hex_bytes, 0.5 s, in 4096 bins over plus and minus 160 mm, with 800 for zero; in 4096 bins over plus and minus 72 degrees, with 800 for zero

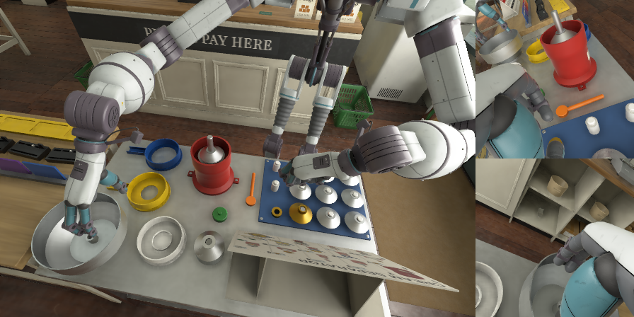R -325 555 284, 0 100 0, -34 0 -94, 107, tips 21 -6 153, 30 121 154, 6 121 155. L 202 567 387, 0 99 17, 100 0 -4, 18, tips 24 -31 133, 25 -85 136, 9 -54 93. Camera 712, 2 77 64, 100 -3 0

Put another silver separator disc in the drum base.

7FF8008008008008001AD8008008008008008008008008009A19C6C44800800800D8C800800800800800800800800800
